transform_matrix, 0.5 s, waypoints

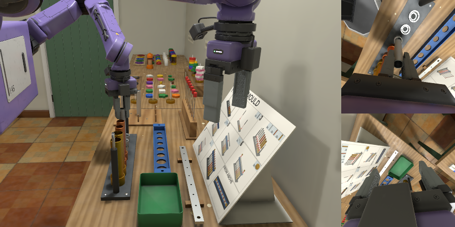R 601 -350 329, 0 0 -100, -77 -64 0, 94. L 408 79 162, 0 0 -100, 96 27 0, 21. Base. Camera 408 -809 498, 17 92 -35, 98 -18 2
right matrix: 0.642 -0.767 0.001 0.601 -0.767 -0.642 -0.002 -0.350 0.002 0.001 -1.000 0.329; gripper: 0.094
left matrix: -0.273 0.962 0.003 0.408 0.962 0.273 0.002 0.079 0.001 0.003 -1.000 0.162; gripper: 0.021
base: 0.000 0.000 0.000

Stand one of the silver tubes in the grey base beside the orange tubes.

right matrix: 0.642 -0.767 0.000 0.601 -0.767 -0.642 -0.002 -0.349 0.002 0.001 -1.000 0.329
left matrix: -0.277 0.961 -0.002 0.408 0.961 0.277 0.003 0.080 0.003 -0.001 -1.000 0.151; gripper: 0.010
base: 0.000 0.000 0.001
